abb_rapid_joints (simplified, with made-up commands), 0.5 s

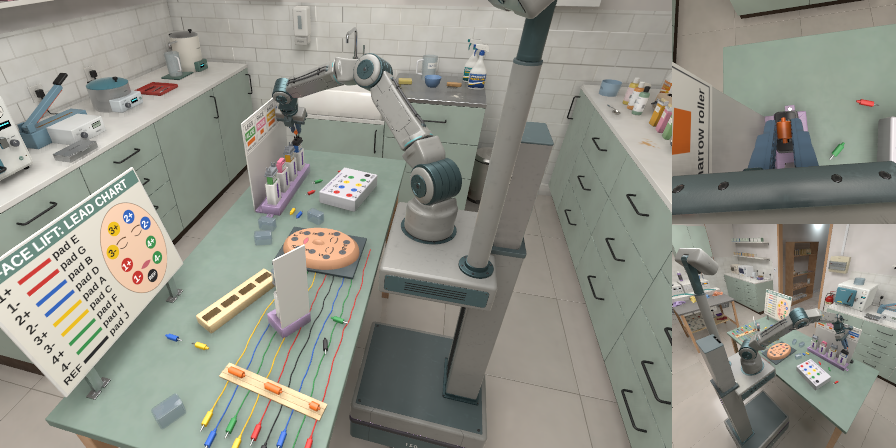R joints 47 50 36 71 -64 63 -85, 627 -408 208, 5 -53 -85, -100 0 -5, 15. Torso joints 564. Base. Camera 61 1022 831, 22 -78 -58, -96 -27 -1
MoveAbsJ [46.8,49.7,35.6,70.8,-63.6,63.4,-84.9], v10, fine, tool0;
g_MoveTo 15.3;
Set_torso [564.2];
Set_base [0.0,0.0,0.0];

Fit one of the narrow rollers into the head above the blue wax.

MoveAbsJ [46.7,49.9,35.2,71.5,-63.9,62.7,-84.2], v20, fine, tool0;
g_MoveTo 13.4;
Set_base [-0.1,0.0,0.0];
